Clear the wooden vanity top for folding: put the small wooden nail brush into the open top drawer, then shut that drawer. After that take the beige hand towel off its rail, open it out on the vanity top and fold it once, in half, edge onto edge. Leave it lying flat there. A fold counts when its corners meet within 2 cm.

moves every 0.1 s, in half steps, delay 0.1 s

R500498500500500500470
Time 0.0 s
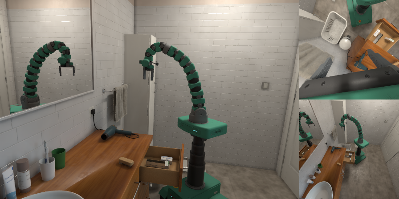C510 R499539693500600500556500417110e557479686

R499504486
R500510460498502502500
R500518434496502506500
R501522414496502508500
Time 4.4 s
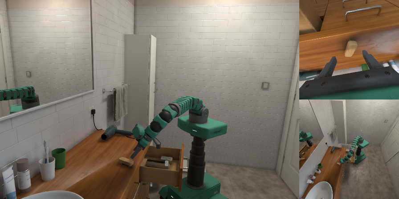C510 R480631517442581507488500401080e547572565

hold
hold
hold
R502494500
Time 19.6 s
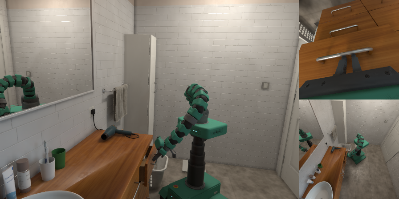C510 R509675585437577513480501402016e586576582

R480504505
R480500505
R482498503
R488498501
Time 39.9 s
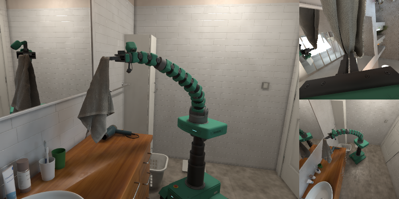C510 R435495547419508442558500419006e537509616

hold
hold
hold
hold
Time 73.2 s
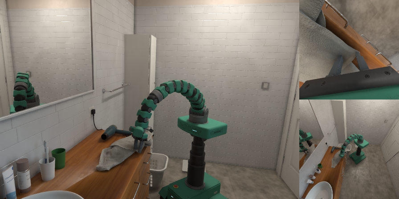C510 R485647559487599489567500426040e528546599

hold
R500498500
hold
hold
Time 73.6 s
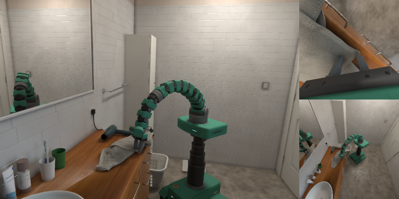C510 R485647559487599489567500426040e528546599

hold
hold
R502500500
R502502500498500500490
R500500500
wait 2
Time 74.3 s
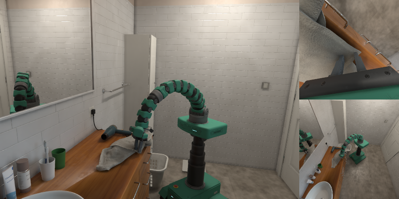C510 R485647559487598488567500426030e528546600

R502502500
hold
R500500500500500500490
hold
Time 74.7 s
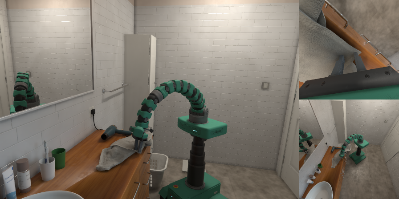C510 R485647559487598489567500426030e528546599

hold
R502502500500500498497
hold
hold
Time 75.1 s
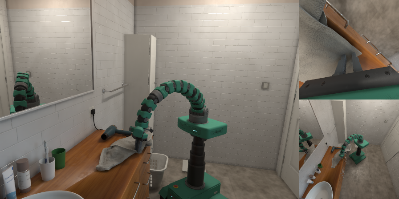C510 R485647559487599489567500426018e528546599

R502502498498500500491
R502502498498500500491
R502500500500500500495
R502502500500500500495
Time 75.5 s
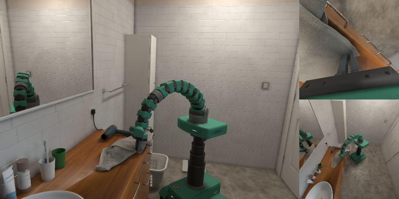C510 R485647559487598489567500426008e528546599

hold
hold
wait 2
R502500500500500498490
R502502500
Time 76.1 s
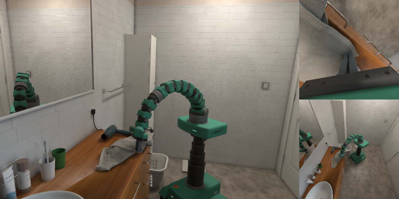C510 R485647559487598489567500426003e528546599

hold
hold
hold
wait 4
R496478508
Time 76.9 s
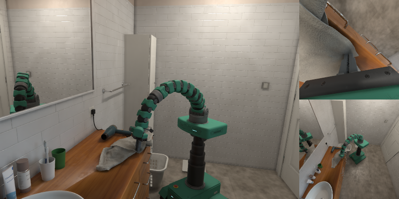C510 R485647559487599489567500425003e528546599

R491458517498502502500
R485444523498504502500
R485438523498504502500
R483434525498504502500
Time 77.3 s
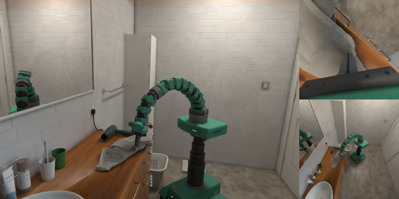C510 R482638563486598488565500424003e528540603

R483434527498504502500
R482440531500504502500
R478440535500506502500
R472438540498508502500
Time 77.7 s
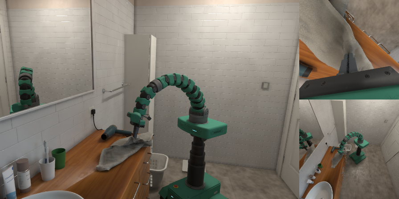C510 R478625569484598487563500422003e528531611

R469438548498508502500
R467442554498508502500
R465444556498510502500
R463444558498510504500
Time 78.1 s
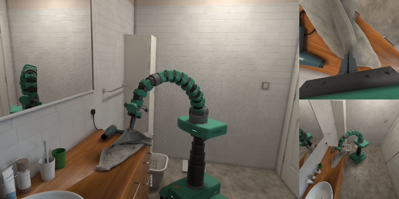C510 R471612580481597486558500419003e527524620

R463446560498510504500
R461452562498512504500
R460460566500512502500
R460468568500512502500
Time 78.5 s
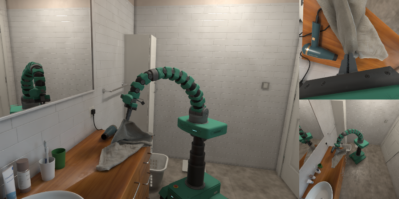C510 R462601593477596486551499414003e526518631

R458476568498512504500
R460484568498512504500
R462492568500514504500
R462500568500514504500
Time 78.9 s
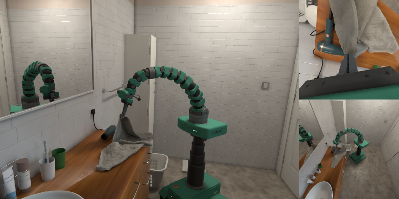C510 R452597610474596488542500409003e522517642

R462506568500512504500
R464510568498512504500
R464510570498514504500
R466512570500514504500
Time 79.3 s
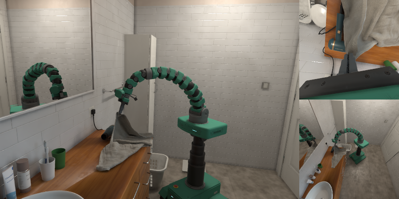C510 R444599625470595489533499405003e517519651

R468518566500512504500
R471522564500512502500
R473526562500512502500
R477530553500510502500
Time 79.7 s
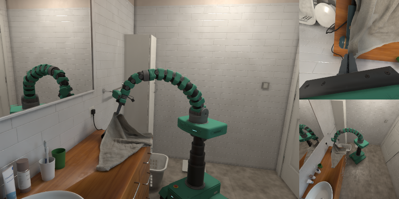C510 R437605639468594492524499403003e513524658

R481532547500508502500
R482536543502508500500
R486540541502508500500
R488542539500508500500e487536515
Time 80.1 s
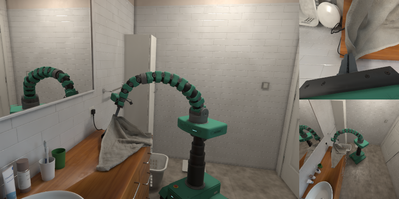C510 R433613647468595494519500402003e510529661

R490540541500506498500e487536515
R488542539502506498500e483534511
R490542539502508498500e482534509
R492538534500506500500e491536511
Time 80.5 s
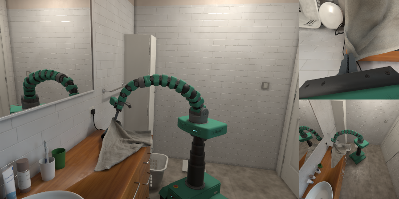C510 R430624657469595496513500401003e505539664

R494530528500504500500e491526511
R497514516e494514504
R498502506500502500500e498506500
hold
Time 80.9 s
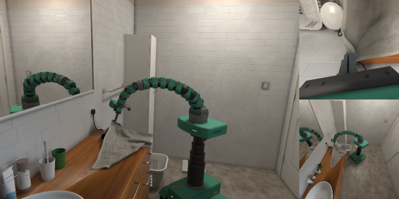C510 R429628660470595496511499401003e504542665

hold
hold
hold
hold
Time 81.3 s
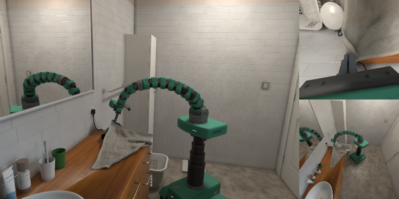C510 R429628661470595496510500401003e504542665

hold
hold
hold
hold
